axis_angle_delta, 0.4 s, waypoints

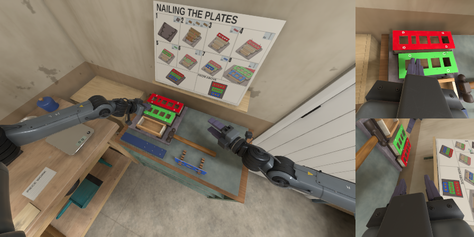R 521 -107 231, 70 67 -26, 19 18 96, 50. L 657 252 133, 63 -36 -69, -49 -87 1, 2. Base. Head 8 58. Camera 228 10 727, 53 7 -85, 14 -99 0

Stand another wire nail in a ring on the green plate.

right position: 0.0 0.0 0.0
left position: 4.3 -0.6 -1.2; rotation: 0.06 -0.44 0.89 1.1; gripper: 0.0
base: 0.0 0.0 0.0
